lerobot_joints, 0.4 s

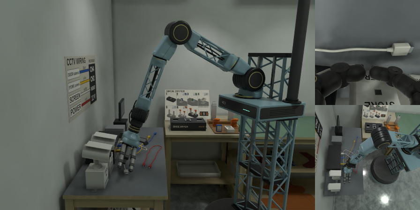R joints 2 56 -5 105 -68 -11 -19, 794 -49 35, 39 8 -92, 7 99 11, 5, tips 0 -15 158, 30 123 158, 0 13 160, -30 125 157. Torso joints 608. Camera 1002 1164 611, -31 -93 -21, -95 32 1
{"j1.pos": 2.5, "j2.pos": 56.3, "j3.pos": -5.0, "j4.pos": 104.9, "j5.pos": -68.3, "j6.pos": -11.0, "j7.pos": -18.8, "grip.pos": 3, "thumb_x.pos": 0.0, "thumb_y.pos": -15.0, "thumb_z.pos": 157.9, "index_x.pos": 30.3, "index_y.pos": 123.3, "index_z.pos": 158.3, "middle_x.pos": 0.0, "middle_y.pos": 12.9, "middle_z.pos": 159.9, "ring_x.pos": -30.3, "ring_y.pos": 124.9, "ring_z.pos": 156.8, "t1.pos": 607.9}

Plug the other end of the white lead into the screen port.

{"j1.pos": 14.4, "j2.pos": 57.8, "j3.pos": 9.8, "j4.pos": 102.6, "j5.pos": -74.2, "j6.pos": 0.7, "j7.pos": -21.5, "grip.pos": 3, "thumb_x.pos": 0.0, "thumb_y.pos": -15.4, "thumb_z.pos": 157.9, "index_x.pos": 30.3, "index_y.pos": 124.9, "index_z.pos": 157.6, "middle_x.pos": 0.0, "middle_y.pos": 12.4, "middle_z.pos": 160.4, "ring_x.pos": -30.3, "ring_y.pos": 124.3, "ring_z.pos": 156.8, "t1.pos": 608.2}
